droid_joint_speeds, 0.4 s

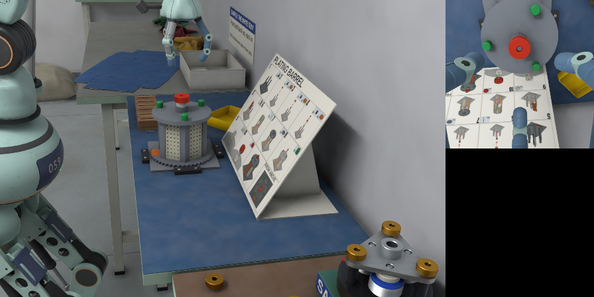R joints -8 0 110 -1 61 -63, 383 56 266, 1 1 -100, 32 95 1, 79, tips 0 -48 147, 41 24 146, -41 24 147. Torso joints 260. Base. Camera 585 -1061 556, -8 90 -43, 99 10 3

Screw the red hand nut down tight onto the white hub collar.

done
